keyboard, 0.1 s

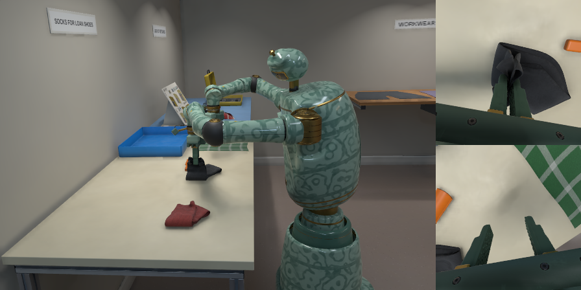R -32 454 1797, 1 100 0, 61 0 79, 50. L -111 486 1480, -1 100 -7, 16 7 98, 6. Base. Camera 566, -1 27 96, 100 4 0

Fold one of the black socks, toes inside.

L> d4 f7 w15 k1 e1 z2
